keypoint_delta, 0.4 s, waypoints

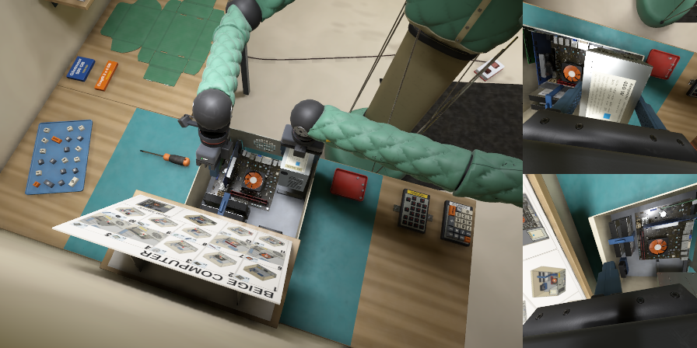R -133 809 321, -10 94 -32, 28 34 90, 0. L 104 887 404, -1 100 0, 96 1 -29, 86. Base. Camera 1138, -1 93 36, 100 1 0

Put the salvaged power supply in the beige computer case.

R500500500499499496502503504 L502546502490500502509501496 B500500500
